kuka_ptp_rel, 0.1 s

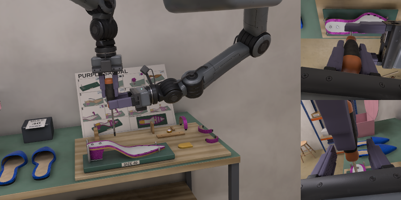R joints 17 37 -76 99 19 9 -149, 411 36 227, 57 82 -7, 82 -57 -1, 62. L joints 91 14 -112 102 -68 -4 -48, 412 36 259, 1 -1 -100, -71 -71 0, 30. Torso joints 664. Base. Camera -415 716 504, 67 -70 -25, -74 -67 -7

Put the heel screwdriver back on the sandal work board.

R: GRIP(22.5)
L: GRIP(24.7)
